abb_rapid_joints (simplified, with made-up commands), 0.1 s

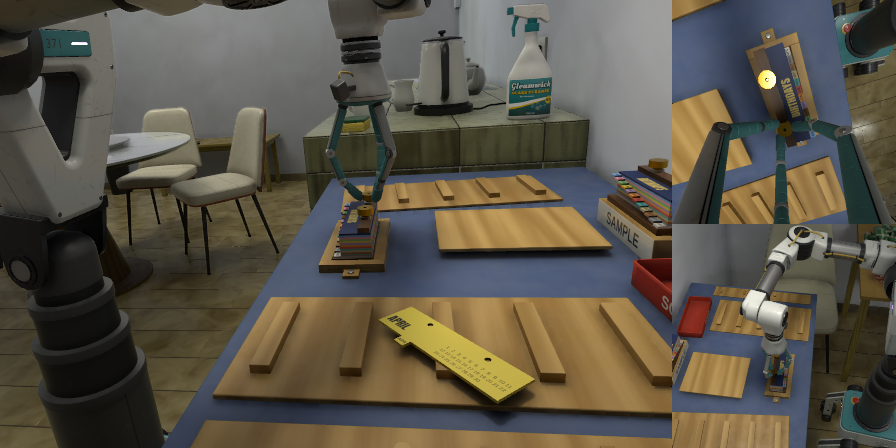R joints 104 -1 -94 83 -82 87 125, 448 194 877, 0 0 -100, -75 66 0, 17, tips 0 -14 198, 10 13 198, -15 2 198. Torso joints 254. Camera 606 -539 1084, -27 91 -32, 96 26 -8
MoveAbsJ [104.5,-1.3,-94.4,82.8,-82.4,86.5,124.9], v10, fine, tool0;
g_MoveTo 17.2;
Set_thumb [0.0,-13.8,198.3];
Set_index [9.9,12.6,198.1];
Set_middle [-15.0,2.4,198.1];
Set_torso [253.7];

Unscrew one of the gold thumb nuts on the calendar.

MoveAbsJ [104.0,-1.3,-94.0,82.9,-83.0,86.8,112.6], v20, fine, tool0;
g_MoveTo 2.2;
Set_thumb [0.0,-0.8,194.3];
Set_index [-1.1,-8.4,191.1];
Set_middle [7.0,4.4,192.1];
